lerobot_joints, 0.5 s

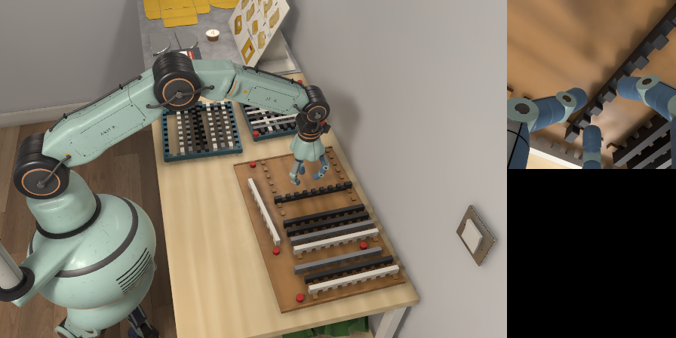R joints 134 62 60 5 64 81, -477 -475 79, 1 0 -100, -80 61 0, 37, tips 0 -13 147, 29 17 147, -29 17 147. Torso joints 291. Base. Camera -852 399 1073, 37 -59 -72, -85 -53 0
{"j1.pos": 134.0, "j2.pos": 61.6, "j3.pos": 59.7, "j4.pos": 5.5, "j5.pos": 63.9, "j6.pos": 80.7, "grip.pos": 26, "thumb_x.pos": 0.0, "thumb_y.pos": -13.3, "thumb_z.pos": 146.6, "index_x.pos": 29.1, "index_y.pos": 16.6, "index_z.pos": 146.8, "middle_x.pos": -28.6, "middle_y.pos": 17.1, "middle_z.pos": 147.2, "t1.pos": 291.2, "forward.pos": 0.0, "left.pos": 0.0, "turn_left.pos": 0.0}

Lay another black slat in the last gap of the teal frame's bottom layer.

{"j1.pos": 135.9, "j2.pos": 67.8, "j3.pos": 50.8, "j4.pos": 5.1, "j5.pos": 66.3, "j6.pos": 84.9, "grip.pos": 26, "thumb_x.pos": 0.0, "thumb_y.pos": -13.2, "thumb_z.pos": 146.6, "index_x.pos": 29.2, "index_y.pos": 16.6, "index_z.pos": 146.8, "middle_x.pos": -28.7, "middle_y.pos": 17.0, "middle_z.pos": 147.1, "t1.pos": 291.2, "forward.pos": 0.0, "left.pos": 0.0, "turn_left.pos": 0.0}
